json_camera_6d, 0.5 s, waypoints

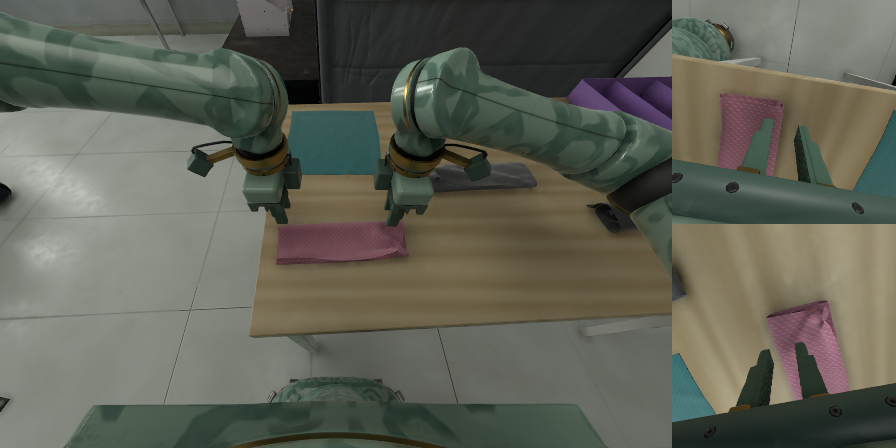R 102 -21 418, -1 54 84, -3 84 -54, 25. L -99 -25 422, 0 53 85, 2 -85 53, 25. Base. Head 0 57. Camera 400, 0 -54 -84
{"right": {"position": [0.102, -0.021, 0.418], "rotation": [0.999, 0.032, -0.003, -0.029, 0.842, -0.538], "gripper": 0.025}, "left": {"position": [-0.099, -0.025, 0.422], "rotation": [-1.000, -0.016, 0.012, 0.020, -0.845, 0.534], "gripper": 0.025}, "base": [0.000, 0.000, 0.000], "head": [-0.002, 0.999]}

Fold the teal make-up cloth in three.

{"right": {"position": [0.087, -0.118, 0.489], "rotation": [1.000, 0.014, 0.013, -0.005, 0.843, -0.538], "gripper": 0.025}, "left": {"position": [-0.106, -0.133, 0.514], "rotation": [-1.000, 0.010, -0.008, -0.013, -0.846, 0.533], "gripper": 0.025}, "base": [0.000, 0.000, 0.000], "head": [-0.005, 0.998]}
